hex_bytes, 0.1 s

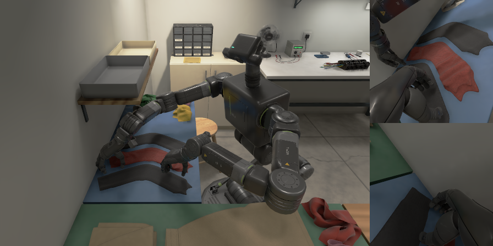R -309 700 717, -1 100 0, -92 -1 -39, 59, tips 15 10 125, 21 83 125, 4 84 125, -12 83 122, -27 83 111. L -37 699 701, -2 100 1, 85 3 -53, 52, tips 15 -13 124, 21 -80 125, 4 -80 125, -12 -81 122, -28 -83 110. Base. Camera 1538, 0 55 84, 100 0 0

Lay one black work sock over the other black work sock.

8818488147DD80D81B7708007D18008008008008007D480080080080080782F80278D83E81C80080080075F800800800800800800800800800800800800800800800800800800
